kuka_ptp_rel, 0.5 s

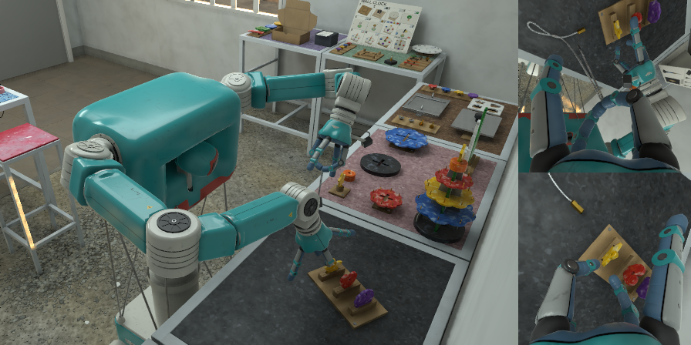R joints 87 34 -77 92 82 -61 106, 510 6 81, 20 36 -91, 88 -48 0, 23, tips 0 -18 123, 93 0 111, 0 18 123, -93 0 111. L joints 83 61 -51 107 -66 78 63, 434 118 246, -3 -54 -84, 100 -6 0, 0, tips 0 4 113, 76 0 122, 0 -6 113, -75 0 122. Torso joints 338. Base. Camera 796 -757 817, -45 72 -53, 84 55 3

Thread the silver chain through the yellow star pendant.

R: PTP_REL {A1 -0.60, A2 -0.95, A3 -0.37, A4 -1.08, A5 -0.68, A6 0.56, A7 -0.23}
R: GRIP(23.1)
L: GRIP(0.5)
